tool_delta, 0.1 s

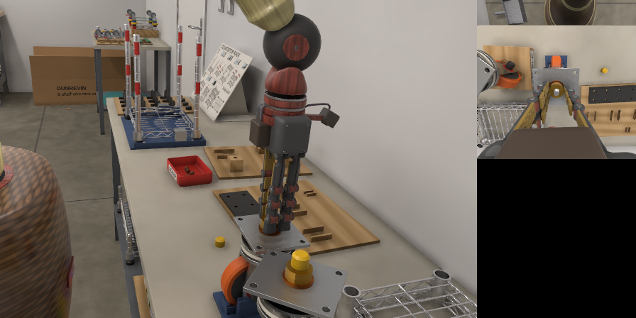R 80 353 636, 0 100 0, -36 0 93, 32. Base. Camera 542, 3 38 93, 100 -7 0

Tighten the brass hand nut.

R499500500500500506494 B500500500
